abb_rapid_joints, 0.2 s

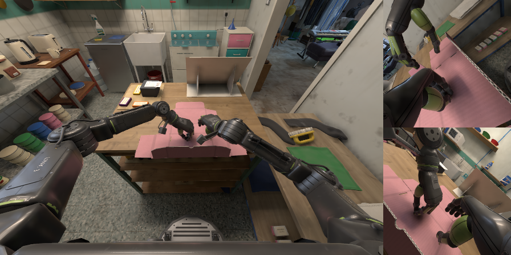R joints 42 33 -54 119 21 -71 43, 497 -61 95, 26 10 -96, 89 37 28, 53, tips 17 17 124, 21 85 125, 4 86 125, -12 86 122, -27 88 109. L joints 71 26 -86 74 104 -54 -52, 512 26 16, 1 -2 -100, -1 100 -2, 0, tips 14 -43 122, 22 -51 124, 3 -49 124, -12 -51 122, -28 -53 109. Torso joints 446. Base. Head 0 48. Camera 99 -1 564, 67 0 -74, 0 -100 0
T_ROB_R: MoveAbsJ [41.9,33.2,-53.5,118.8,20.6,-71.4,42.6], vmax, fine, tool0;
T_ROB_R: g_MoveTo 53.2;
T_ROB_R: Set_thumb [17.3,17.4,124.1];
T_ROB_R: Set_index [21.0,85.4,125.3];
T_ROB_R: Set_middle [4.1,85.8,125.3];
T_ROB_R: Set_ring [-12.5,85.9,121.9];
T_ROB_R: Set_little [-27.4,87.8,109.2];
T_ROB_L: MoveAbsJ [71.3,25.6,-86.4,73.7,104.4,-53.9,-52.5], vmax, fine, tool0;
T_ROB_L: g_MoveTo 0.0;
T_ROB_L: Set_thumb [13.6,-43.4,122.2];
T_ROB_L: Set_index [21.9,-51.4,124.1];
T_ROB_L: Set_middle [3.2,-48.8,124.1];
T_ROB_L: Set_ring [-12.4,-50.6,121.7];
T_ROB_L: Set_little [-27.6,-53.1,109.2];
Set_torso [446.2];
Set_base [0.0,0.0,0.0];
Set_head [0.0,48.0];

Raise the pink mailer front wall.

T_ROB_R: MoveAbsJ [48.5,35.8,-52.9,115.8,35.7,-68.2,31.0], vmax, fine, tool0;
T_ROB_R: g_MoveTo 56.7;
T_ROB_R: Set_thumb [15.8,12.0,124.2];
T_ROB_R: Set_index [21.0,85.6,125.3];
T_ROB_R: Set_middle [4.1,85.9,125.3];
T_ROB_R: Set_ring [-12.5,86.0,121.9];
T_ROB_R: Set_little [-27.3,87.8,109.2];
T_ROB_L: MoveAbsJ [70.4,25.5,-87.0,72.8,103.8,-53.7,-53.1], vmax, fine, tool0;
T_ROB_L: Set_thumb [18.1,-74.1,105.6];
T_ROB_L: Set_index [20.4,-37.3,117.6];
T_ROB_L: Set_middle [4.2,-41.8,120.6];
T_ROB_L: Set_ring [-12.5,-50.6,121.8];
T_ROB_L: Set_little [-27.5,-53.0,109.3];
Set_base [-0.2,0.1,0.0];
